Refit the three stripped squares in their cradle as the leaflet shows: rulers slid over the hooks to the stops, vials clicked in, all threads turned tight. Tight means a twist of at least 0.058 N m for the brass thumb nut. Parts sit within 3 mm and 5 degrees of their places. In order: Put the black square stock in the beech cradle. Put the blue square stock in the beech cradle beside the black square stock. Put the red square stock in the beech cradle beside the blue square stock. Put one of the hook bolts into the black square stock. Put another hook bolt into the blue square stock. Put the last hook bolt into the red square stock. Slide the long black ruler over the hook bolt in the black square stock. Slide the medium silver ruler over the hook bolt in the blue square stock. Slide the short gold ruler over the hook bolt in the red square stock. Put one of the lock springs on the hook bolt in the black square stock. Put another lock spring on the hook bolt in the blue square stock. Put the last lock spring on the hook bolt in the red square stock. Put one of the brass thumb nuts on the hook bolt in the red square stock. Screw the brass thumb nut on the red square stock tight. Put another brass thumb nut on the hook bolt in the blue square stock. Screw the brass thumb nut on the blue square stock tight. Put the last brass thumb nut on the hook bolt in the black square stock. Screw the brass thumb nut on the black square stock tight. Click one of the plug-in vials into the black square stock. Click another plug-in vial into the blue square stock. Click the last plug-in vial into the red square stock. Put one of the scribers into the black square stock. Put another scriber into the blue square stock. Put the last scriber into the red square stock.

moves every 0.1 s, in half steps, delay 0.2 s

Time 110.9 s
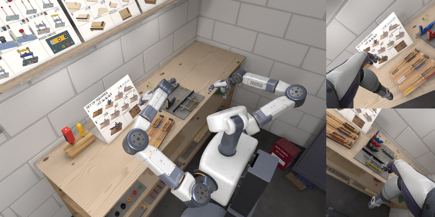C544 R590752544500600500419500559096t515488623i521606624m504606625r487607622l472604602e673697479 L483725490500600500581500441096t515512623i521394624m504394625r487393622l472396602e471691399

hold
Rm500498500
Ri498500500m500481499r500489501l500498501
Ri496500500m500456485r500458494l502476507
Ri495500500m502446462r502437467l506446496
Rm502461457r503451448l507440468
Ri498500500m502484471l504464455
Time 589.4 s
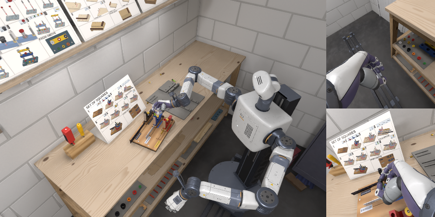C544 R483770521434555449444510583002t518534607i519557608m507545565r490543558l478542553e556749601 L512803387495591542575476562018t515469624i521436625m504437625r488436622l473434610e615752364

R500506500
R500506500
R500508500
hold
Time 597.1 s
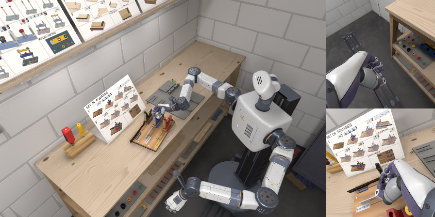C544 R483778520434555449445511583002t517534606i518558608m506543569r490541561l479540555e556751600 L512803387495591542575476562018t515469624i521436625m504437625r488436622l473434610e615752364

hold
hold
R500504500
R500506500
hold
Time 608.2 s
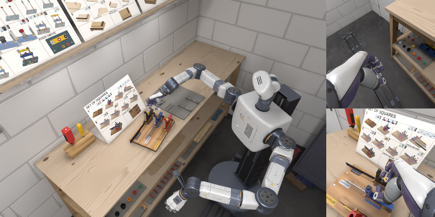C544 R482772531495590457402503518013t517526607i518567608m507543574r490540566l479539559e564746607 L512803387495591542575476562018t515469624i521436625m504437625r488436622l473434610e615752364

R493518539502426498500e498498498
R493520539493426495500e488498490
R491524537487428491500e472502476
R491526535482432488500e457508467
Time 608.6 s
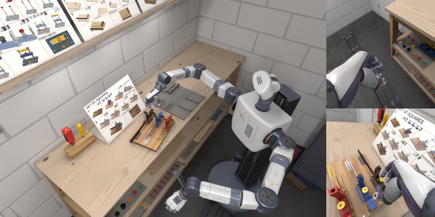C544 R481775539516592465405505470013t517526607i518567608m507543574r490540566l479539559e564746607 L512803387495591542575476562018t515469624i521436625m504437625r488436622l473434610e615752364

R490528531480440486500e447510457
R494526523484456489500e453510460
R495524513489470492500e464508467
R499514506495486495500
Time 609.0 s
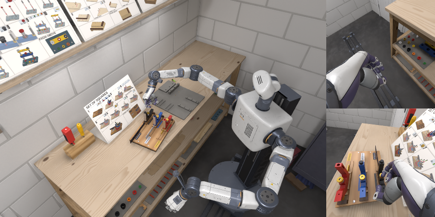C544 R480780545538586466426506433013t517526607i518567608m507543574r490540566l479539559e555748600 L512803387495591542575476562018t515469624i521436625m504437625r488436622l473434610e615752364

R500506502
hold
R500500500500500500500
R500500500
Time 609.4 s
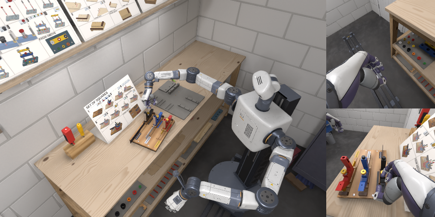C544 R480782547544583467433506426013t517526607i518567608m507543574r490540566l479539559e553749597 L512803387495591542575476562018t515469624i521436625m504437625r488436622l473434610e615752364

B498499495
B492495482
B484490464
B477486448
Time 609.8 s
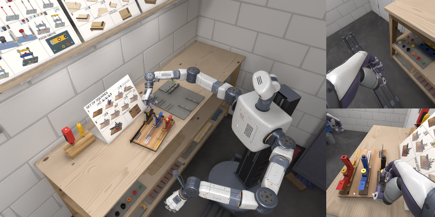C544 R481782550543584466432506427013t517526607i518567608m507543574r490540566l479539559e555749600 L510803390496591542576475560018t515469624i521436625m504437625r488436622l473434610e613752366

B473483438
B473482438
B477483445
B483486458
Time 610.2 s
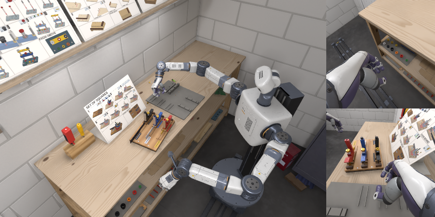C544 R501783590537583459421505440013t517526607i518567608m507543574r490540566l479539559e581749625 L503802427503591542585476547018t515469624i521436625m504437625r488436622l473434610e599752384

B491492476
hold
hold
hold
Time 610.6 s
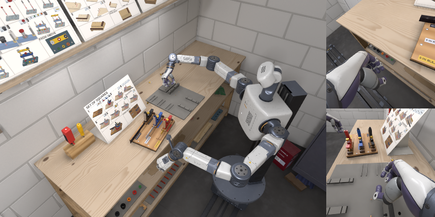C544 R512783608533583456416505447013t517526607i518567608m507543574r490540566l479539559e596749637 L501802446506591541589476540018t515469624i521436625m504437625r488436622l473434610e593752395

hold
hold
hold
hold
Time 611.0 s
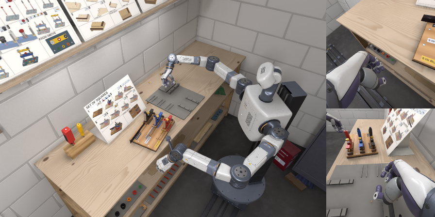C544 R512782607534583456416506446013t517526607i518567608m507543574r490540566l479539559e595749636 L500803444506591541588476540018t515469624i521436625m504437625r488436622l473434610e593752395

hold
hold
hold
R501476506500508498500t500501499i500499499
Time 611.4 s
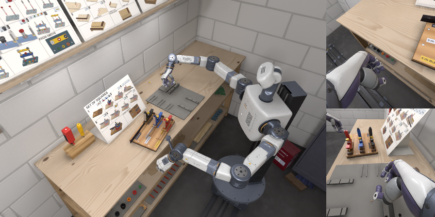C544 R512782606534583456416506446013t517526607i518567608m507543574r490540566l479539559e595749636 L500803444506591541588476540018t515469624i521436625m504437625r488436622l473434610e593752395

R504452513503518494500t500501500
R507436528506536489500t500501500
R511440539509552483500
R511452547510564480500i500500501
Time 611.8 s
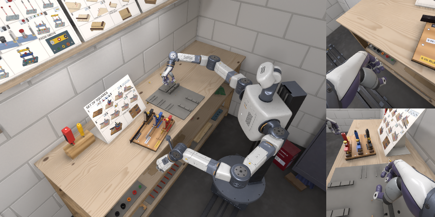C544 R512775609531583454411510456012t517527606i518566607m507543574r490540566l479539559e598747638 L500803444506591541588476540018t515469624i521436625m504437625r488436622l473434610e593752395

R511464549510568478500
R511476549510568478500
R511482549512568478500
R511488547512568478500
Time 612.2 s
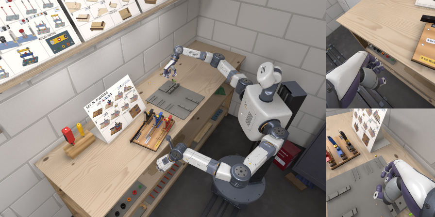C544 R514767618522583448403525500012t517528606i518566608m507543574r490540566l479539559e606745641 L500803444506591541588476540018t515469624i521436625m504437625r488436622l473434610e593752395

R511490547512568478500
R511494547510568480500
R511498547510568480500
R511502547510568478500
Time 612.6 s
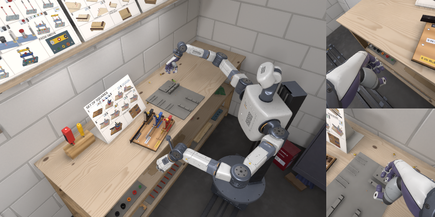C544 R516765627509585447418536544012t517528606i518566608m507543574r490540566l479539559e610744643 L500803444506591541588476540018t515469624i521436625m504437625r488436622l473434610e593752395

R510506545512568478500
R510510545512568478500
R510514545512568478500e483488491
R509518547510568478500
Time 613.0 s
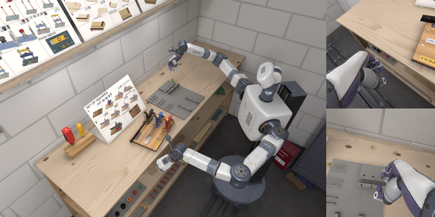C544 R517766637498588452452541577012t517528606i518566608m507543574r490540566l479539559e609744642 L500803444506591541588476540018t515469624i521436625m504437625r488436622l473434610e593752395

R509520547510568478500
R510528545510568478500
R510532545512566478500
R508540544512566478500
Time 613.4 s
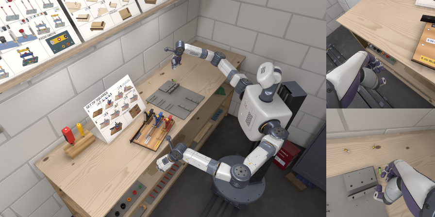C544 R519771646491591461498539592012t517528606i518566608m507543574r490540566l479539559e604742640 L500803444506591541588476540018t515469624i521436625m504437625r488436622l473434610e593752395

R508548542510566478500
R508562542510564478500
R507576540510560480500
R506588534509550483500
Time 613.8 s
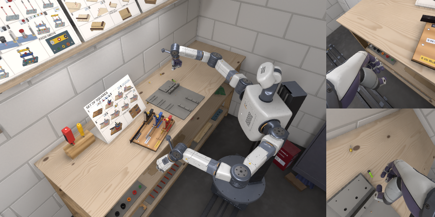C544 R521780655490595472543530585012t517528606i518566608m507543574r490540566l479539559e596742636 L500803444506591541588476540018t515469624i521436625m504437625r488436622l473434610e593752395

R504592523506536489500
R503578515503522493500e482518486
R501554506
R502526502
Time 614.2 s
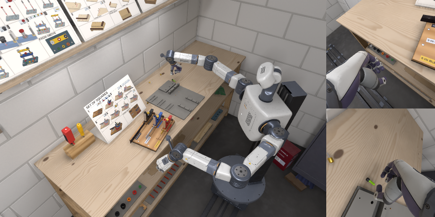C544 R522797660492597479567521571012t517528606i518566608m507543574r490540566l479539559e589746632 L500803444506591541588476540018t515469624i521436625m504437625r488436622l473434610e593752395

R502510500
hold
hold
R494514501502502500500
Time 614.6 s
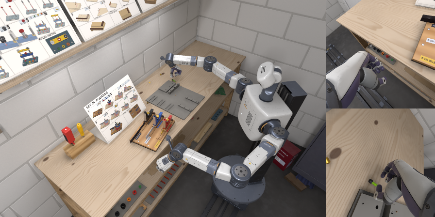C544 R522800661492597479568521571012t517528606i518566608m507543574r490540566l479539559e589747632 L500803444506591541588476540018t515469624i521436625m504437625r488436622l473434610e593752395

R487530502
R483540503500504500500
R483538503500504500500
R489530502
R496520501
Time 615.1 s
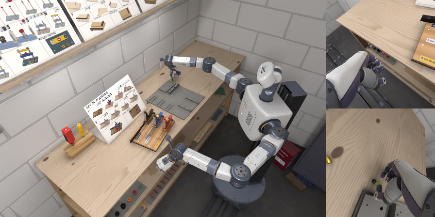C544 R520806661492597479569521569012t517528606i518566608m507543574r490540566l479539559e585749629 L500803444506591541588476540018t515469624i521436625m504437625r488436622l473434610e593752395

R500514500
R500510500
R500510500 L500500500
hold
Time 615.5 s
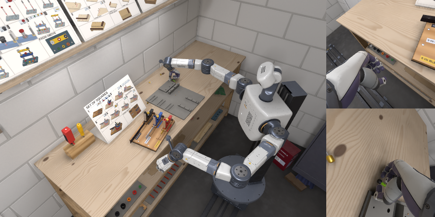C544 R519809661491597480570521569012t518528606i518566608m507543574r490540566l479539559e584751629 L500803444506591541588476540018t515469624i521436625m504437625r488436622l473434610e593752395

Rt500505500i500495500
hold
Ri501494500
Rt500503500i501494500
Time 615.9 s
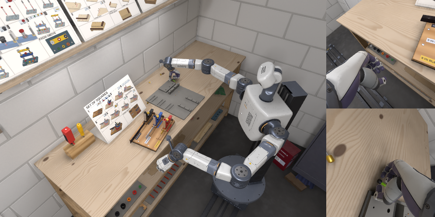C544 R519809661490597479570522569010t517528607i518563608m507543574r490540566l479539559e585751629 L501803444506591542588476540018t515469624i521436625m504437625r488436622l473434610e593752395

hold
Rt500502500i500495500
Rt500498500i500499500
Rt500501498i500498498m500500499r500500499l500500499
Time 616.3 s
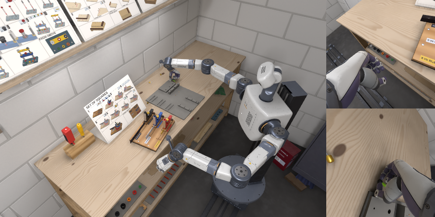C544 R519810662491598480570521569002t517533607i519557608m507543574r490540566l479539559e584751629 L500803444506591541588476540018t515469624i521436625m504437625r488436622l473434610e593752395

Rt500503498i500497498m500500497r500500497l500500497
Rt501504498
Ri501496499m500500497r500500497l501500497
R498496500m500500497r500500497
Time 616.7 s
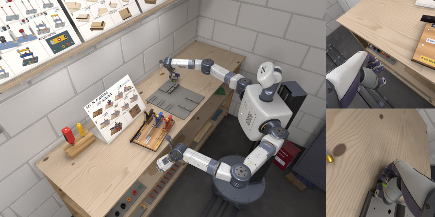C544 R519810661491598480570520569002t518533606i519556607m507544572r490540564l479539557e584751629 L500803444506591541588476540018t515469624i521436625m504437625r488436622l473434610e593752395

R498488500m500500497r500500497l500501498
R500474500t499502499m500500497r500500497l500500498
R500464500
R502472500m500500497r500501498l500501498
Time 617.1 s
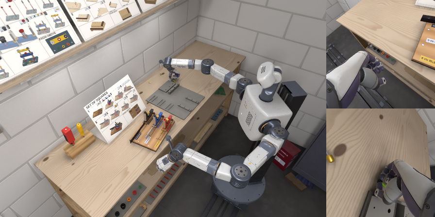C544 R519809661491598480570520569001t518534606i519557608m507544568r490540561l479540555e584750629 L500803444506591541588476540018t515469624i521436625m504437625r488436622l473434610e593752395

R500488500
hold
Ri500495497m500501499r499501499
hold
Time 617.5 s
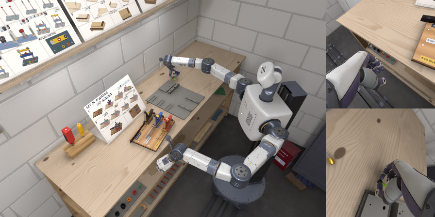C544 R519804661491598480569521569001t518534607i519557608m507544565r491541558l479541552e585749629 L500803444506591541588476540018t515469624i521436625m504437625r488436622l473434610e593752395

R499486494500496500500t500504497i501494496r500501499
R497464483500490500500t500505497i501493496m500500499r500501499l500501499
R493448462500474500500
R490444437500458500500r500501499e523476517
